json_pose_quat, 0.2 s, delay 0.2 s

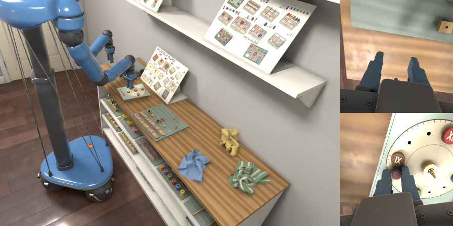R 430 123 846, 0 0 -100, 62 -78 0, 20. L 336 472 904, 6 4 -100, 25 -97 -3, 44. Base. Camera 117 -1449 1862, 31 73 -61, 94 -32 10
{"right": {"position": [0.430, 0.123, 0.846], "rotation": [0.000, -0.944, -0.329, 0.001], "gripper": 0.020}, "left": {"position": [0.336, 0.472, 0.904], "rotation": [0.018, -0.991, -0.127, -0.033], "gripper": 0.044}, "base": [0.000, 0.000, 0.000]}

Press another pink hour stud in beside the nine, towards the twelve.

{"right": {"position": [0.429, 0.121, 0.864], "rotation": [0.000, -0.949, -0.314, 0.001], "gripper": 0.030}}
